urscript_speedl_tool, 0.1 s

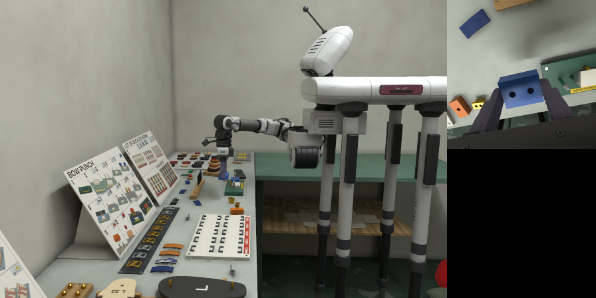R -2 399 1551, 0 100 0, 8 0 100, 53. Base. Camera 516, 0 18 98, 100 1 0

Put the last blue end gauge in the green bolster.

speedl(in_tool([0.000, 0.000, 0.000, 0.00, 0.00, 0.00]), a=5)
rq_move(155)
set_base([-0.068, -0.158, -0.01])
